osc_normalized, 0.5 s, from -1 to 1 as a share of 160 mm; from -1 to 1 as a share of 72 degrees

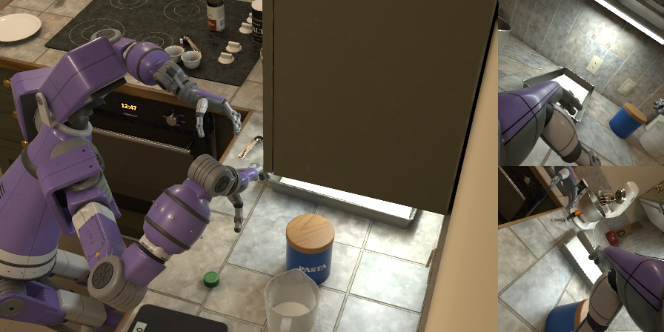R 404 -400 210, 27 -18 -95, 65 76 5, 96, tips 15 -36 106, 21 130 106, 4 130 108, -12 131 104. L 466 -58 167, -19 -88 -43, -98 21 0, 80, tips 15 1 125, 21 -94 126, 4 -94 125, -13 -95 122. Camera -63 -1474 1370, 30 69 -66, 91 -41 -2

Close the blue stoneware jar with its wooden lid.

done
